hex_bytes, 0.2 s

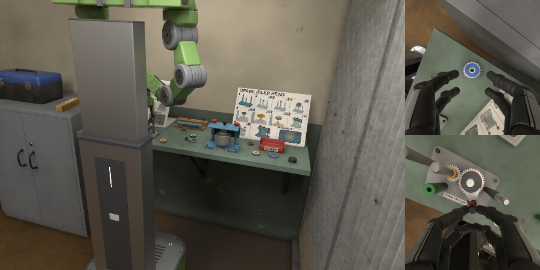R -291 528 1474, 1 100 -1, 98 0 17, 10, tips 18 -12 147, 18 14 147, -18 6 144, -18 -7 144. L -626 536 1650, 0 100 0, -24 0 97, 50, tips 18 33 146, 18 -33 146, -18 -32 146, -18 33 146. Base. Camera 626, 2 37 93, 100 -4 0

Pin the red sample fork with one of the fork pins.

7FE7EB808800800800FFF8008008008008008008008008008008008008008008008008008009AB800800800800800800800800800800800800800800800
